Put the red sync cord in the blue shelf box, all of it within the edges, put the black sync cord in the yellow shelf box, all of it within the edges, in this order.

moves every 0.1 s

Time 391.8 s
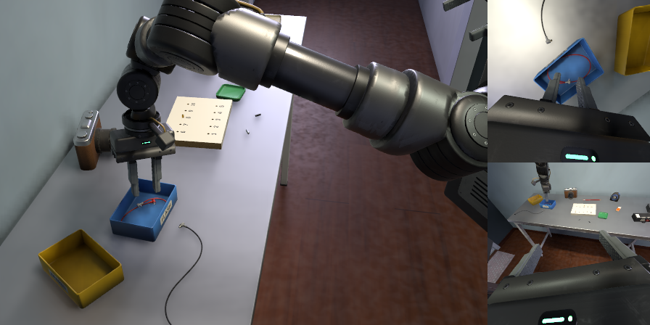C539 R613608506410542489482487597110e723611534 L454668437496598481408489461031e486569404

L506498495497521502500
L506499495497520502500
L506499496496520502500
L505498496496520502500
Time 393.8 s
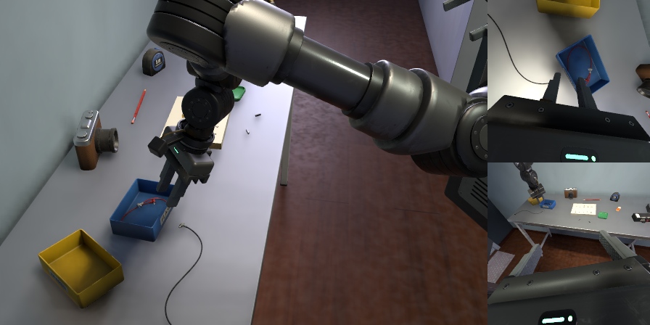C539 R613608506410542489482487597110e723611534 L465665430460591494449483584031e489560391

L506499497496521502500
L506499498496520502500
L505499498497520502500
L505499498497520502500
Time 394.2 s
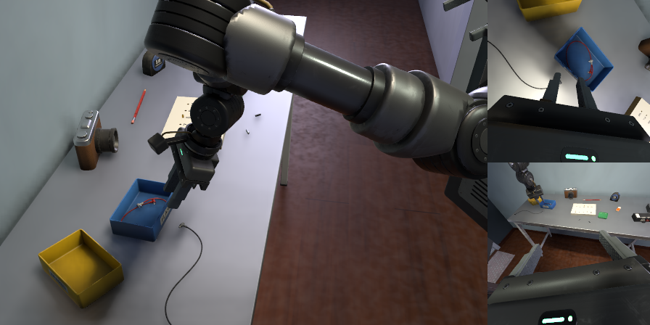C539 R613608506410542489482487597110e723611534 L467665429456590501475486596031e489560386

L506499498497521502500
L506499498497521502500
L505499499497521502500
L505500499497520502500
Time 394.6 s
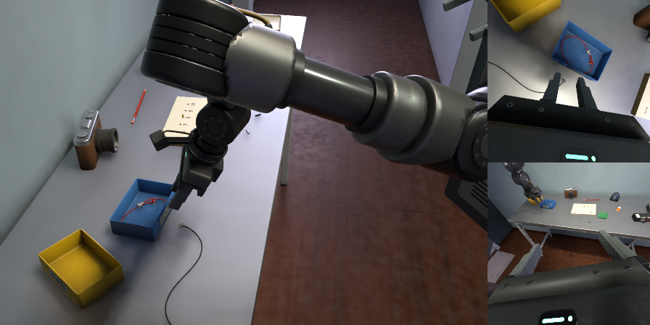C539 R613608506410542489482487597110e723611534 L470665428456589510502490599031e489563377

L505500499496520502500
L505500499497521502500
L505500499497521502500
L505500499497520502500
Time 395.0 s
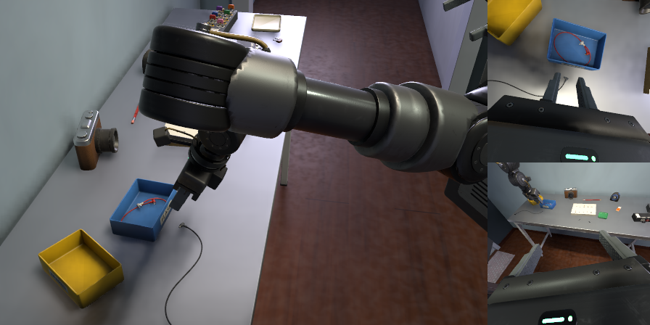C539 R613608506410542489482487597110e723611534 L471665428457588518530495595031e489567368

L505500499497520502500
L507501498497519502500
L511504495497516502500
L511509495498511501500
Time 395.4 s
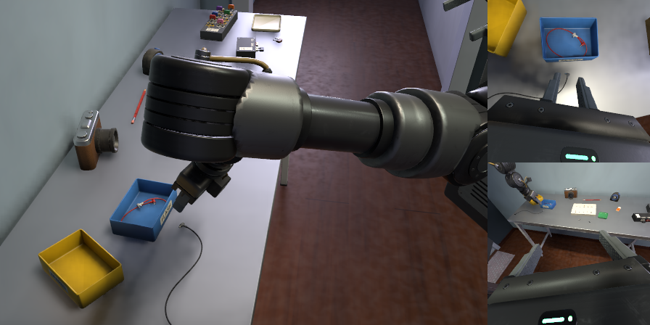C539 R613608506410542489482487597110e723611534 L475666427460588524551500586031e490571360

L507516497
L501517500500502500500
L499511500
hold
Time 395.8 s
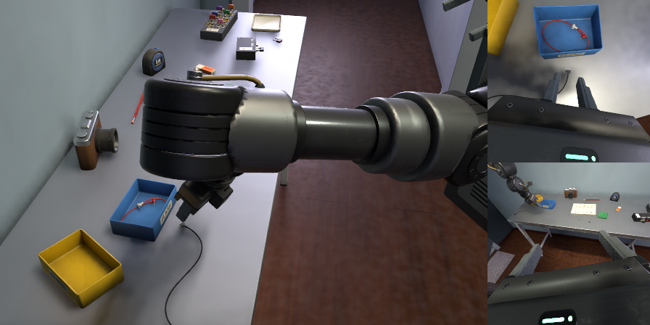C539 R612608506410542489482487597110e723611534 L475671427460588525554500584031e489576358

hold
hold
hold
hold
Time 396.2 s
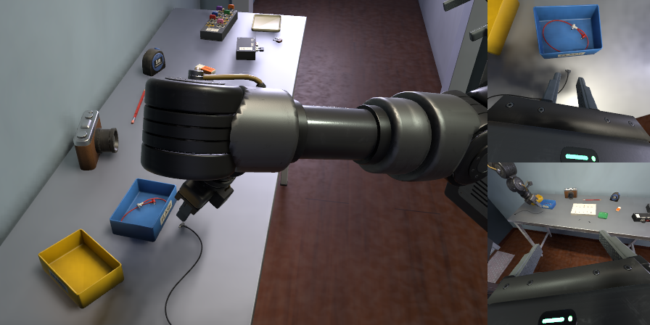C539 R613608506410542489482487597110e723611534 L475671426460588525554500584031e489576358

L495509503500500500497
L489519506
L486526509
L485526509
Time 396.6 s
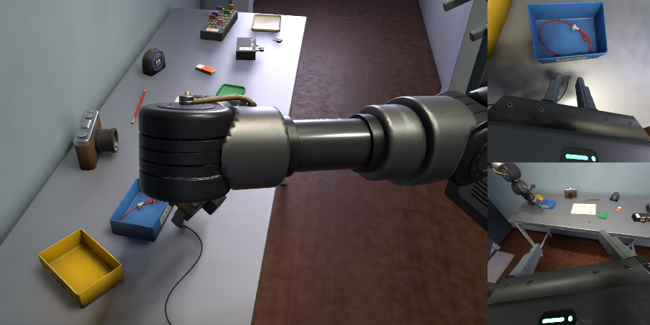C539 R613608506410542489482487597110e723611534 L472678429461588525554500584028e487584358

L490521506
L495515503
L499507501
hold
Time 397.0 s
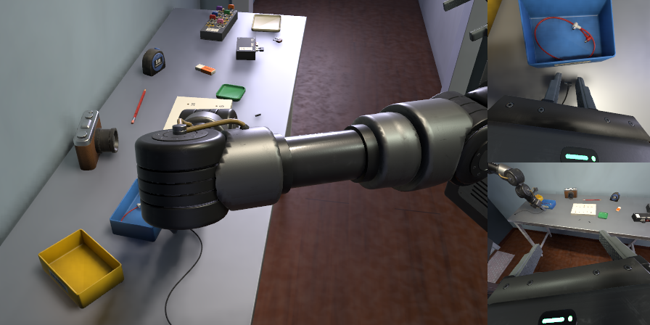C539 R613608506410542489482487597110e723611534 L469683430460588525554500584028e486593358

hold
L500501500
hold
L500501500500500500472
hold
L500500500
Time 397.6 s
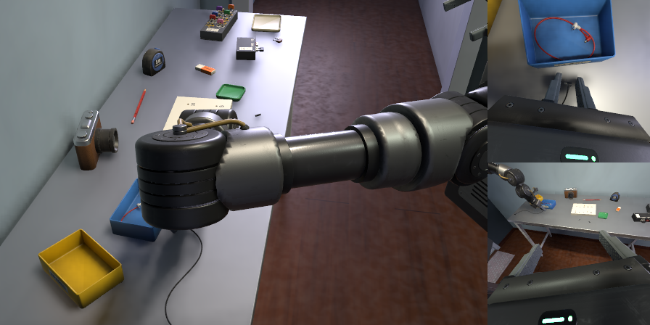C539 R613608506410542489482487597110e723611534 L470683430460588525554500584020e486593358

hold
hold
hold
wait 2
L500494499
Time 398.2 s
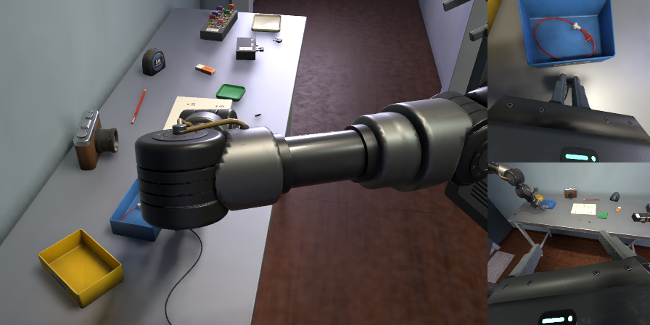C539 R613608506410542489482487597110e723611534 L469683430460588525554500584013e486593358

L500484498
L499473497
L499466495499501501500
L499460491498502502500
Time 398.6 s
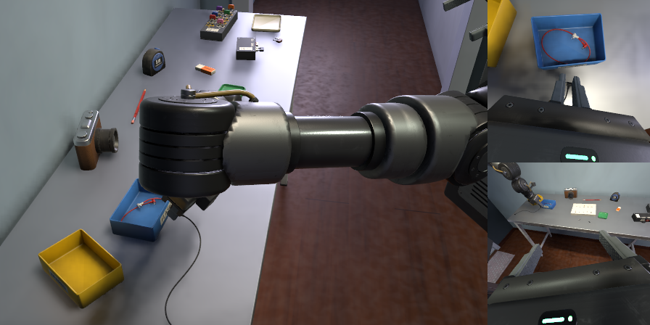C539 R613608506410542489482487597110e723611534 L469672429460588525555501584014e487582358

L498454487497503504500
L497448484497503505500
L496446481496503506500
L496446479496503506500e533451483
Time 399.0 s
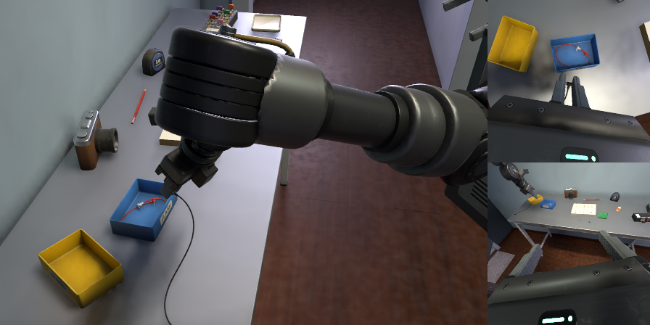C539 R613608506410542489482487597110e723611534 L468653422455586523558508581013e496562355

L495446476496503506500e537456479
L495446474496503505500e541461475
L495447472496503505500e543468472
L494447470496504506500e544473472
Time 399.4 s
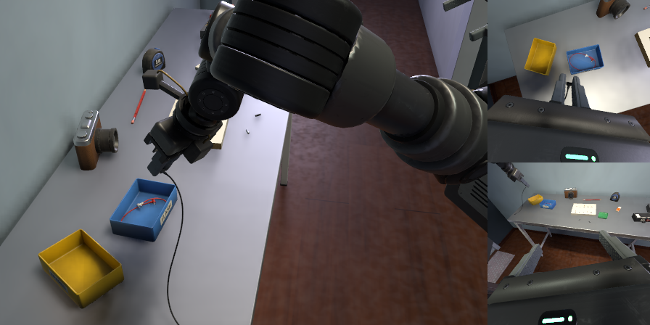C539 R613608506410542489482487597110e723612534 L466632412449584521560517578013e511547345

L494447470496504506500e541485468
L494446470496503506500e532501465
L495446470496503505500e522515464
L493446470496503506500e519513470
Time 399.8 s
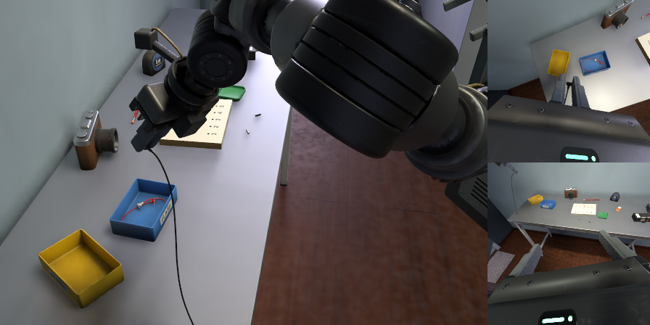C539 R613608506410542489482487597110e723611534 L464611401444580520562525574013e524546332

L492446471496503506500e523501480
L489454478497504504500
L485467488498507500500
L480483498500509497500
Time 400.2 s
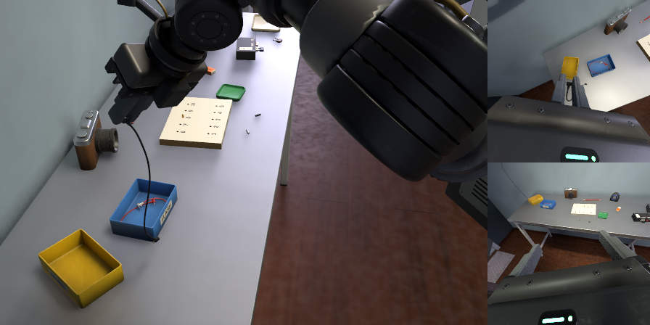C539 R613608506410542489482487597110e723611534 L460595393443579521567529568013e531546326

L475495503501509496500
L473501507502509495500
L471503512502508495500
L468501519502508495500
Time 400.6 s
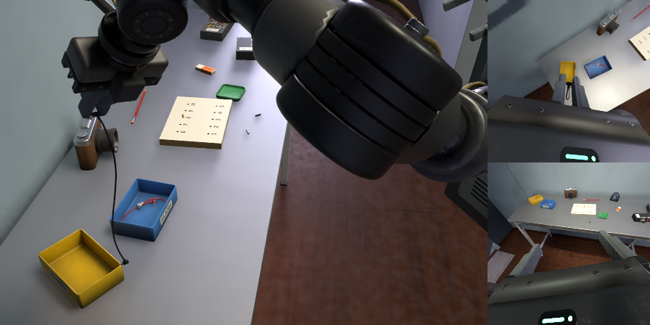C539 R613608506410542489482487597110e723611534 L449595396452582530576523561013e525548329

L465502527501508496500
L463502531501508496500
L464502532501506497500
L468501528501504498500
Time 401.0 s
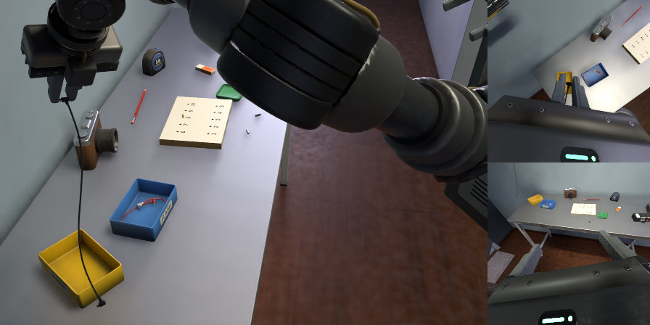C539 R612608506410542489482487597110e723611534 L435596408460585535583518553013e513547343

L474499523
L479499519501501500500
L482499516
L485499512
